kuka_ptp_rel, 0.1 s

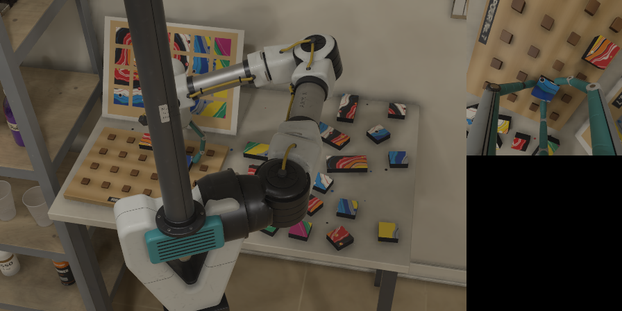R joints 100 35 -106 115 90 -76 113, 530 -77 36, 0 0 -100, 84 -54 0, 50, tips 0 -27 199, 30 14 200, -30 15 200. Torso joints 333. Base. Camera -806 60 1356, 70 -15 -70, -26 -96 -6

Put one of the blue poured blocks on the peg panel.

GRIP(54.9)
SET_thumb({thumb_x 0.0, thumb_y -1.0, thumb_z 0.0})
SET_index({index_x 1.0, index_y 0.8, index_z 0.0})
SET_middle({middle_x -0.9, middle_y 0.8, middle_z 0.0})
